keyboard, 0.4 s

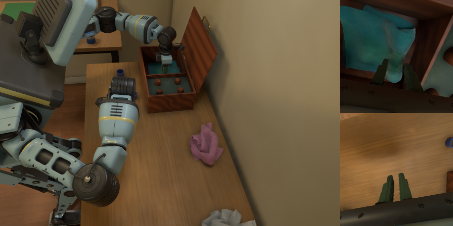R -104 789 618, 0 100 0, -18 0 98, 13. L 34 882 1074, 0 100 -1, 17 -1 -98, 36. Base. Camera 959, 5 74 67, 100 -7 0

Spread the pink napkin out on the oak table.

L> d1 r73 s1
